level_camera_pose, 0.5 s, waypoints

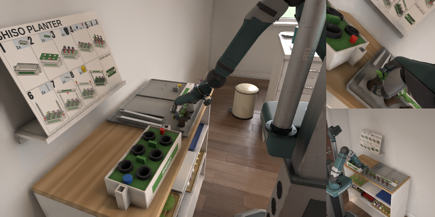R 64 518 796, -8 100 4, -93 -9 35, 24, tips 15 26 124, 21 67 125, 4 63 125. Base. Camera 1438, -2 51 86, 100 4 0
R516629449492600504407491535024t500500500i500500500m500500500 B500500500

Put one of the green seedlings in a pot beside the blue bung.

R511617449492600503407491535020t500502499m500498499
